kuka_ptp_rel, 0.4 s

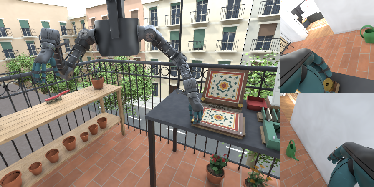R joints 33 26 -14 116 25 -104 23, 556 -243 375, 0 0 -100, 100 0 0, 96, tips 15 -12 123, 21 106 124, 4 106 125, -13 107 122. L joints -22 47 5 97 31 -41 26, 424 514 43, 0 0 -100, -96 -27 0, 34, tips 15 -22 125, 24 -71 125, 6 -71 125, -10 -40 66. Torso joints 488. Base. Camera 1209 273 533, -93 -10 -36, -8 99 -6

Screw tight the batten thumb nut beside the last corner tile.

R: PTP_REL {A1 0.03, A2 -0.07, A3 -0.07, A4 -0.04, A5 -0.05, A6 0.03, A7 0.05}
L: PTP_REL {A1 12.63, A2 -22.16, A3 4.02, A4 -0.80, A5 -36.40, A6 -28.94, A7 34.34}
L: GRIP(33.7)
